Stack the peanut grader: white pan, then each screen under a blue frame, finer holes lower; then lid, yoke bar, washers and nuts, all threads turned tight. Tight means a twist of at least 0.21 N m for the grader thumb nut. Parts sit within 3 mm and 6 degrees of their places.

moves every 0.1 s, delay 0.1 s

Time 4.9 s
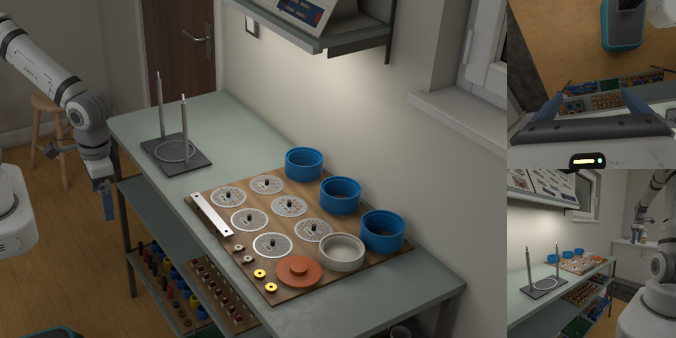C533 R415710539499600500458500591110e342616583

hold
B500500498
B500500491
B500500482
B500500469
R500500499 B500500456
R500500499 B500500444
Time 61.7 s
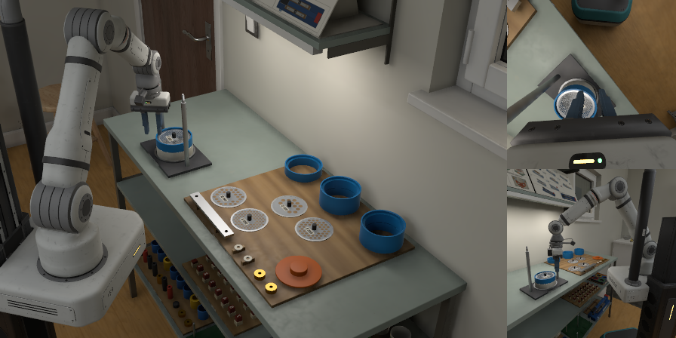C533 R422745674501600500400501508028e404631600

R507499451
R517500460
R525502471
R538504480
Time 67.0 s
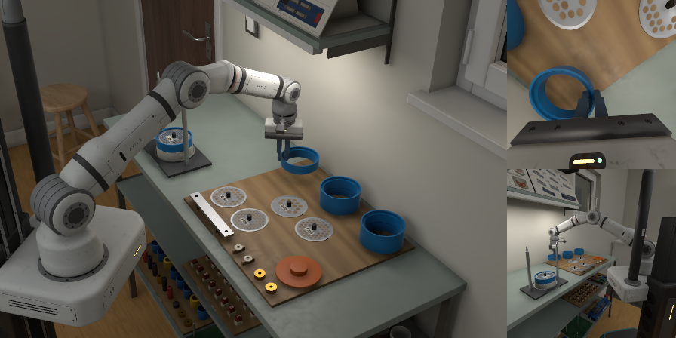C533 R520759664500600500400500508009e455666605

R442491489
R441491489
R441491488
R441491489
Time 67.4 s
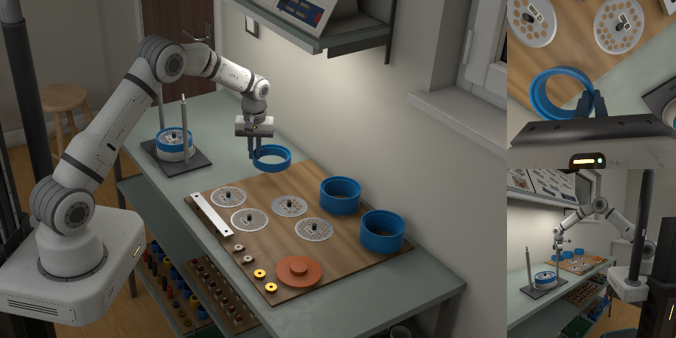C533 R497755659500600500400500508009e442648601

R441492490
R441492490
R441492491
R441492491
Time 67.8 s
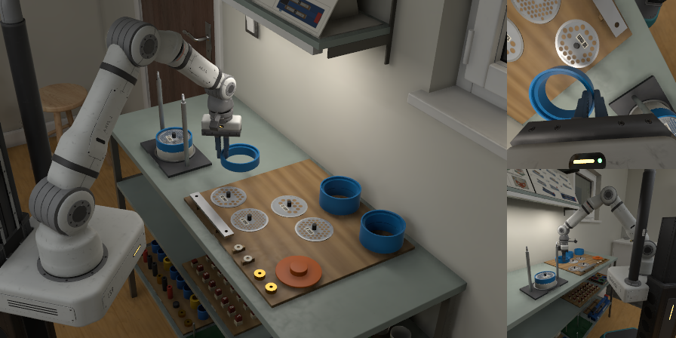C533 R471752655501600500400501508009e425634595

R441492493
R441492495
R440491499
R440491503
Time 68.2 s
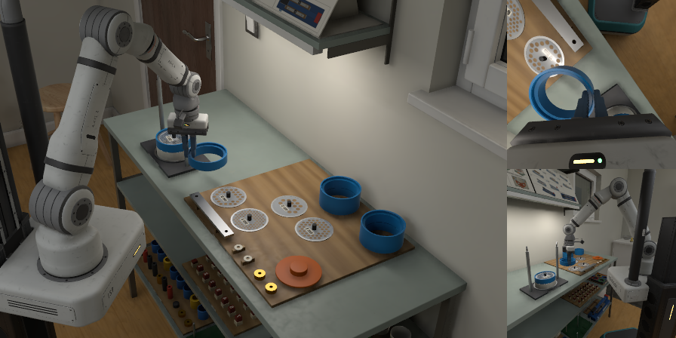C533 R450749652501600500400501508009e416628591

R442491510
R445492517
R451493529
R458493540
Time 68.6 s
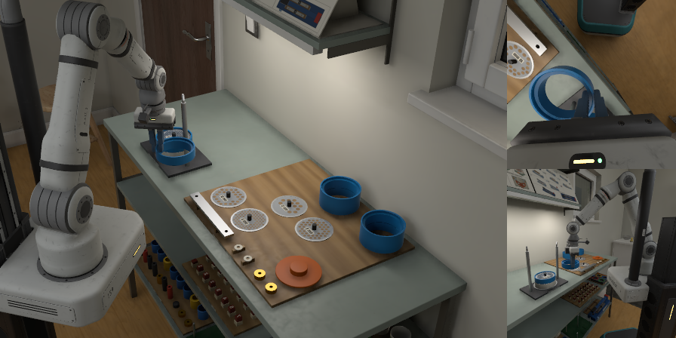C533 R427746655501600500400501508009e405625589

R471494549
R484496554
R502498555
R515501554
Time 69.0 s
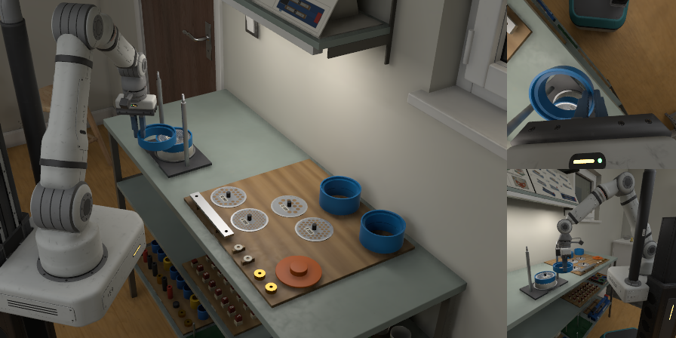C533 R414743676501600499400501508009e400632603

R524506546
R525511536501500500500
R518516522
R510519510
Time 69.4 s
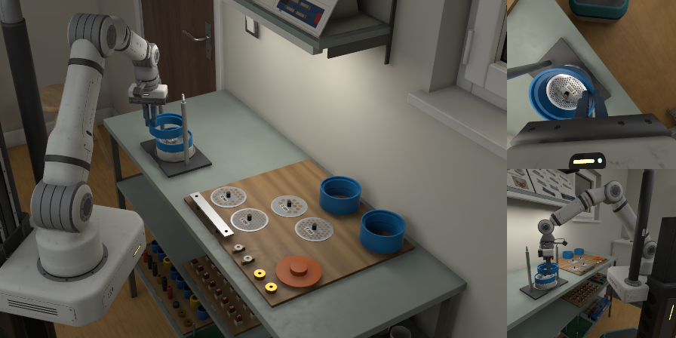C533 R421746692500600499400500508009e404641612

R503518503
R501514500
R500507500
hold
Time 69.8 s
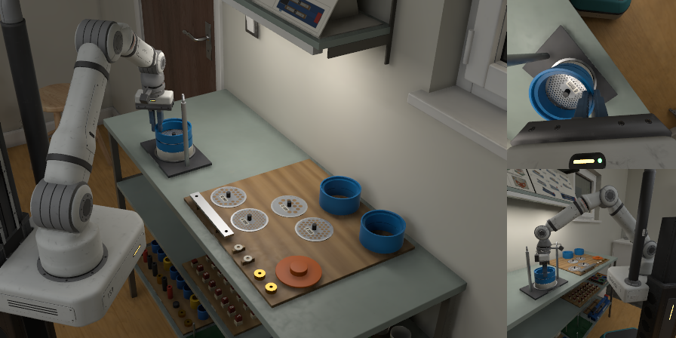C533 R424753694500600500400500508009e406645617

hold
R500500499500500500519
hold
hold
hold
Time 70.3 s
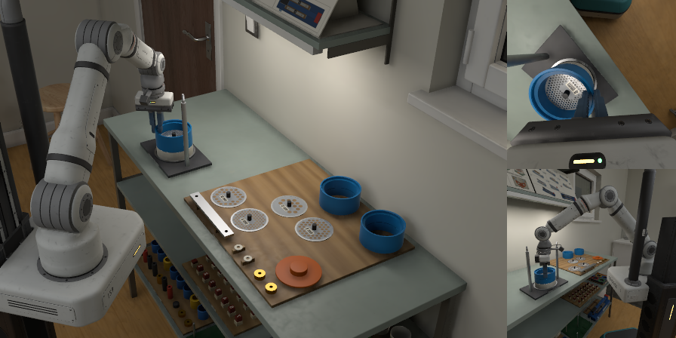C533 R424753694501600500400501508012e406645617

hold
hold
R500498500
R500489500
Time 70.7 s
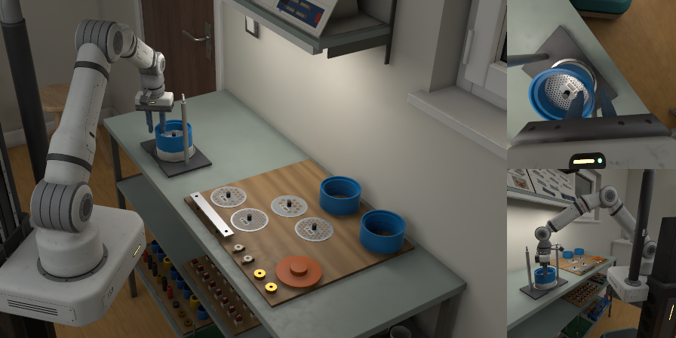C533 R424753694500600500400500508028e406645617

R500479498
R498478487
R497484473
R496488459
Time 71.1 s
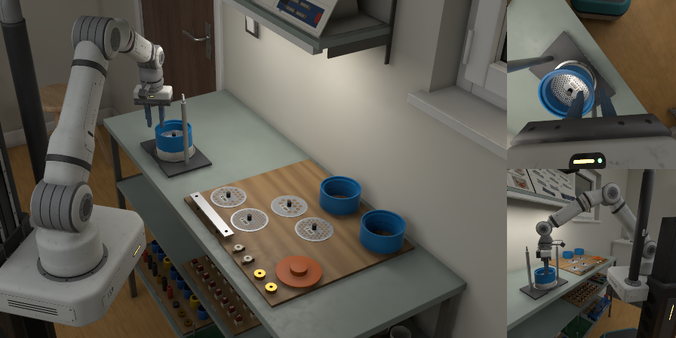C533 R423746691500600500400500508028e405642613

R496489449
R498491443
R502493443
R510496444
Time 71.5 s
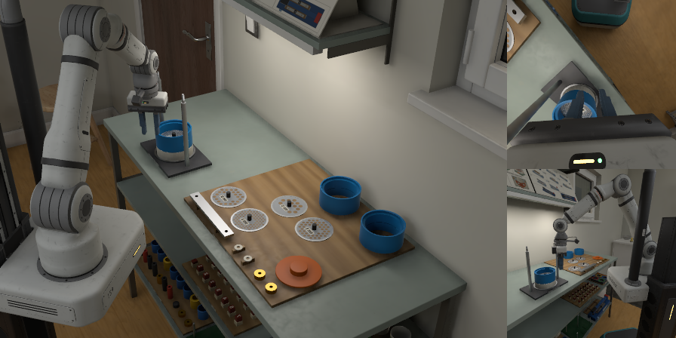C533 R422742671501600501400500508028e404630599

R519499447
R529503452
R537506458
R543508463
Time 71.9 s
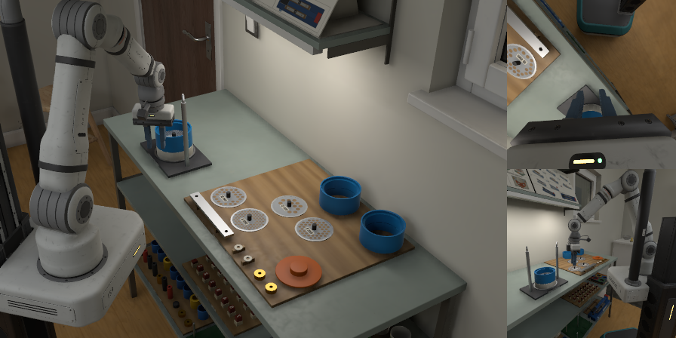C533 R431742650500600501400500508028e405623585

R546509465
R547510466
R547510467
R547510467
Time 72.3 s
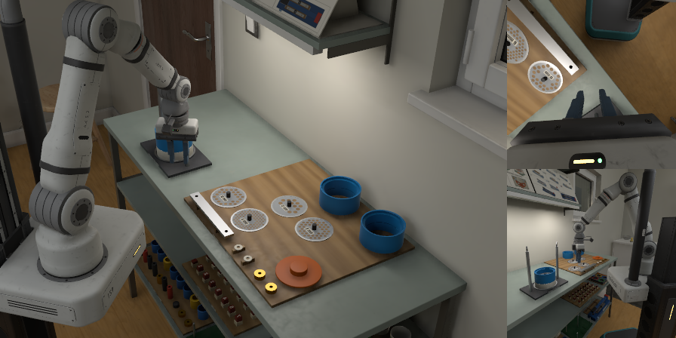C533 R451747635500600501400499508028e414622579

R547510467
R547510467
R548510468
R547511467
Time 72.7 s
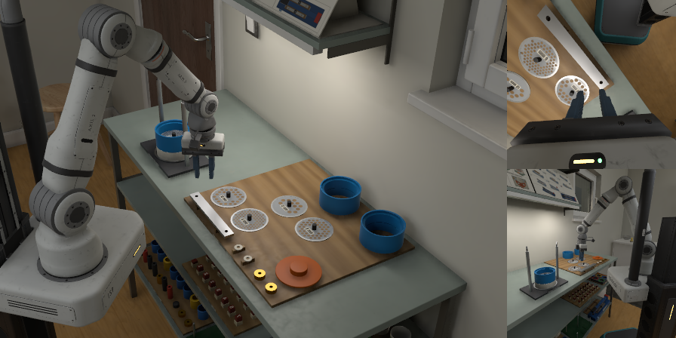C533 R467750623499600501400499508028e421624577

R547512467
R547513467
R545514469
R538514475
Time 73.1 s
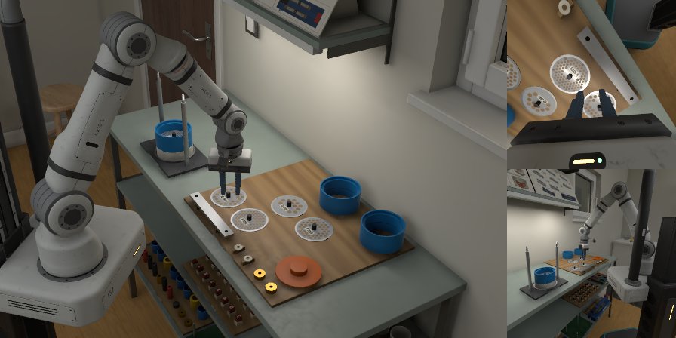C533 R486755610499600501400499508028e432627575

R528514481
R515509490
hold
R501500500
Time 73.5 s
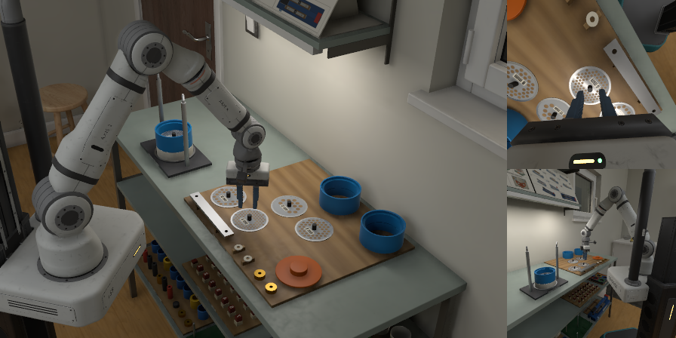C533 R495760604499600500400499508028e441631573

hold
hold
R501508502
R502517504
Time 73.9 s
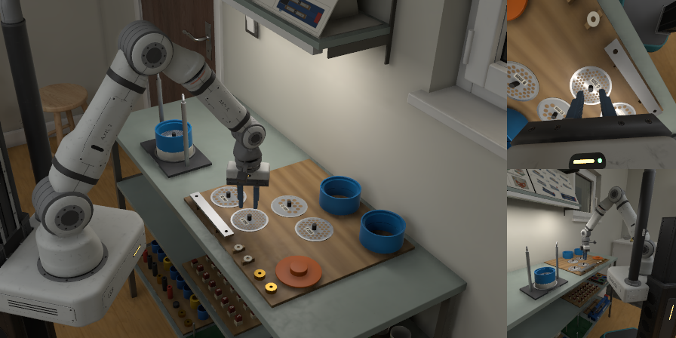C533 R495760604500600500400500508028e441631573

R503523504
R503522503
R500518501
R500514501
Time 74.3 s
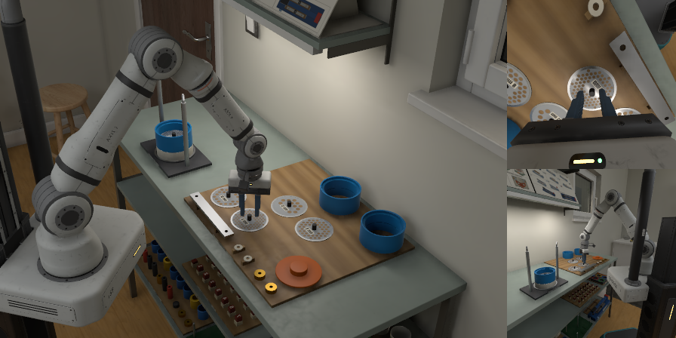C533 R496768605500600500400499508028e446636576

R500507500
hold
hold
R500500500500500499472
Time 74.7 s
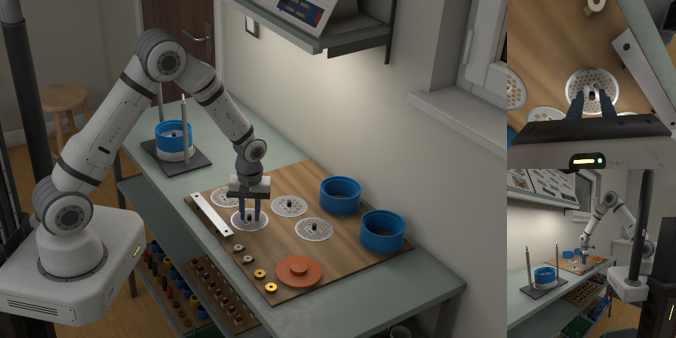C533 R496771605500600500400500508028e448638577

hold
hold
hold
hold
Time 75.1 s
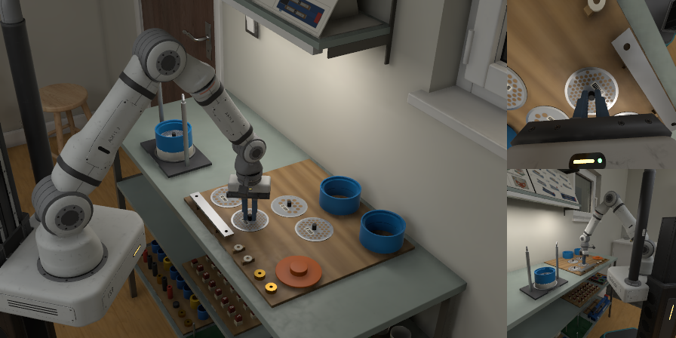C533 R496771605501600500400501508011e447637577

hold
R499498500
R499491500
R500482500
R500478500
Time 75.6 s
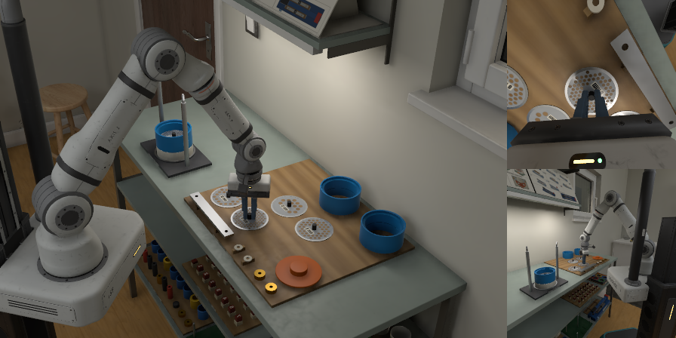C533 R496769605500600500400500508011e447637577

R500479500
R500487500
hold
hold
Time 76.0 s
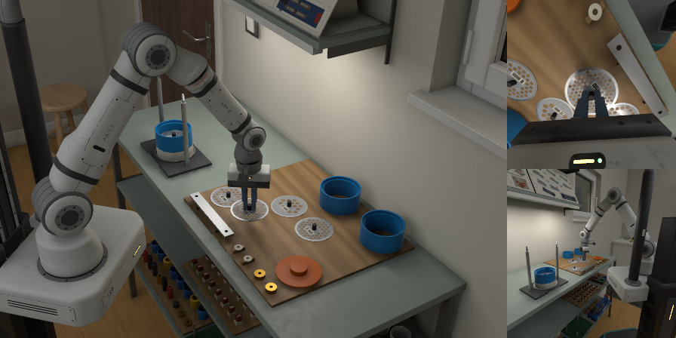C533 R496762605501600500400500508011e443633575

hold
hold
R488495508
R476490517
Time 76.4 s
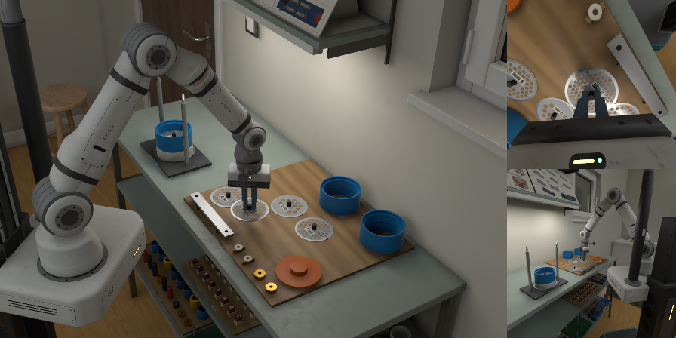C533 R496762605500600500400500508011e443633575

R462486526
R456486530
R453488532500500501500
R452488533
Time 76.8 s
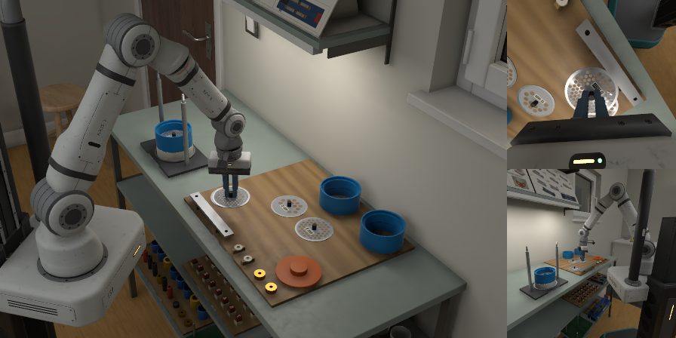C533 R481757615501600500400501508011e434629577

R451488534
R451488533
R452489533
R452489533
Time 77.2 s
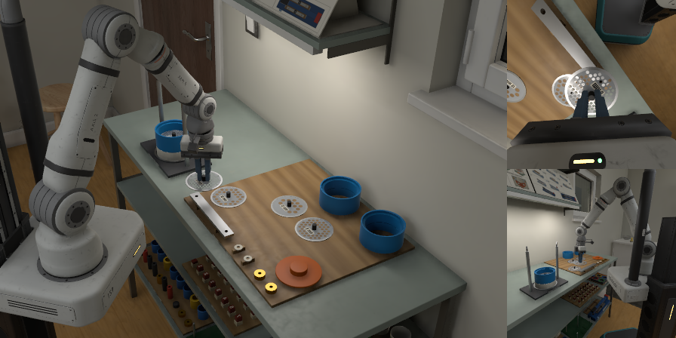C533 R462752629501600500400501508012e422625580

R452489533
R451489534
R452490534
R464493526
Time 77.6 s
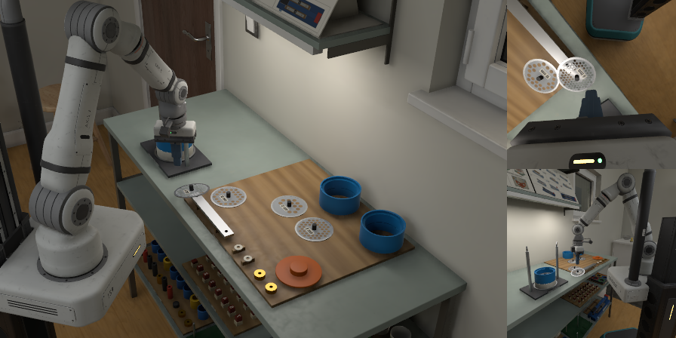C533 R443748642501600500400501508000e412624583

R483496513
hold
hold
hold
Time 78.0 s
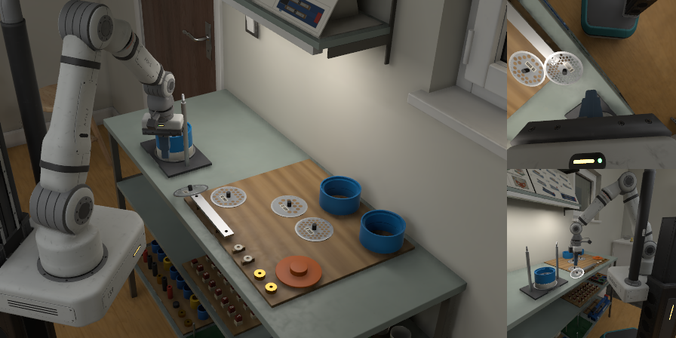C533 R436747647501600500400501508000e408624585

R510500496500500500528
R520502492
R528512490
R528523490
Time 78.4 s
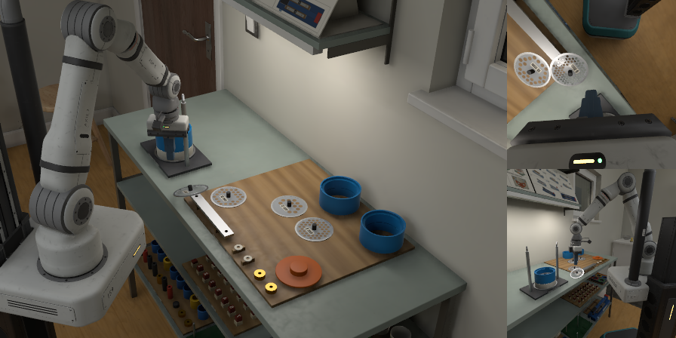C533 R442748644500600500400500508007e411624585

R523528492
R517525494
R508515497
R503506498
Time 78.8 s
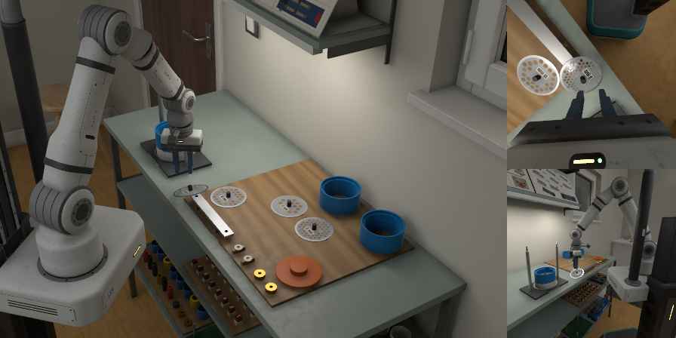C533 R450758642500600500400500508028e418628590

hold
hold
hold
R501502499496500498500
R502505497491500495500
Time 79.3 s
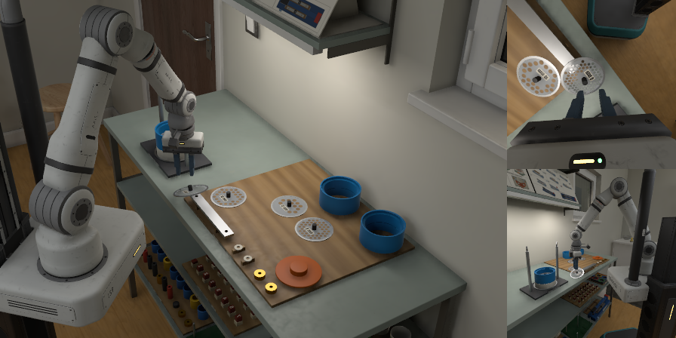C533 R450758642501600500400501508028e418629591

R504509496486500492500
R505511494484500490500
R505513493484500490500
R505514493485500491500
